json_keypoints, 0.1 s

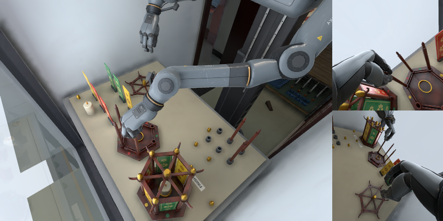R 421 -270 266, -1 1 -100, 87 50 0, 30, tips 17 24 124, 26 70 124, 6 69 124, -13 40 67. L 709 45 212, 5 -1 -100, -100 7 -5, 1, tips 17 -37 123, 24 -54 125, 6 -56 124, -14 -42 57. Base. Camera 827 353 748, -39 -47 -79, -80 60 4
{"right": {"points": [422.4, -271.4, 386.0, 399.8, -282.2, 266.1, 442.8, -257.5, 266.0], "thumb": [17.0, 23.6, 123.7], "index": [25.6, 70.0, 124.4], "middle": [5.6, 69.5, 124.1], "ring": [-13.1, 40.3, 67.1]}, "left": {"points": [702.4, 45.9, 331.6, 698.0, 45.4, 211.2, 719.2, 43.9, 212.3], "thumb": [16.6, -37.3, 122.8], "index": [24.1, -54.3, 124.6], "middle": [5.6, -56.0, 124.4], "ring": [-13.5, -42.3, 56.8]}, "base": [0.0, 0.0, 0.000]}

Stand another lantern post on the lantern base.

{"right": {"points": [422.3, -271.2, 386.3, 399.6, -282.0, 266.3, 442.7, -257.2, 266.2], "thumb": [17.1, 23.6, 123.8], "index": [25.5, 70.2, 124.4], "middle": [5.6, 69.7, 124.2], "ring": [-13.1, 40.3, 67.2]}, "left": {"points": [702.5, 45.7, 326.7, 698.8, 45.0, 206.3, 718.7, 43.6, 207.4], "thumb": [18.7, -51.2, 117.9], "index": [23.7, -47.8, 122.0], "middle": [5.6, -48.9, 121.4], "ring": [-13.3, -41.5, 57.3]}}
